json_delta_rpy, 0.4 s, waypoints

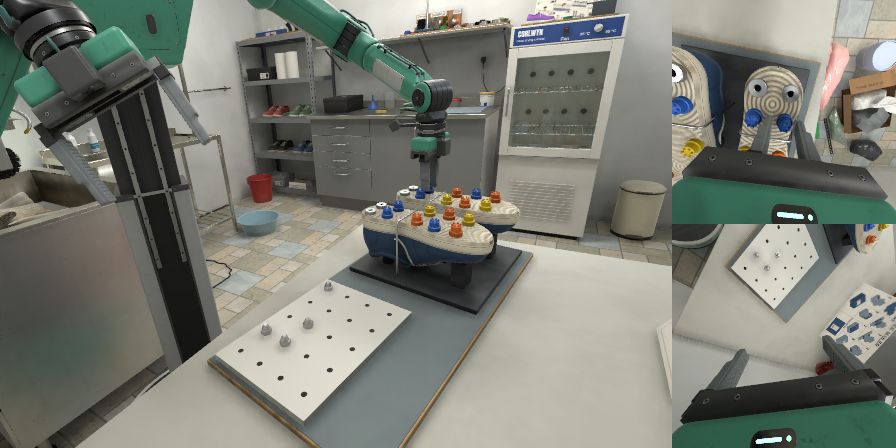R 517 13 365, 31 36 -88, 15 90 42, 110. L 286 616 170, 0 0 -100, -37 93 0, 32. Base. Camera 952 9 439, -82 42 -38, 48 88 -7

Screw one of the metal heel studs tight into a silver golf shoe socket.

{"right": {"position": {"x": 0.0, "y": 0.1, "z": -0.2}}, "left": {"position": {"x": 4.7, "y": -25.4, "z": 29.9}, "rotation": {"roll": 0.0, "pitch": -0.1, "yaw": 0.0}}, "base": {"forward": 0.0, "left": -0.1, "turn_left": 0.0}}
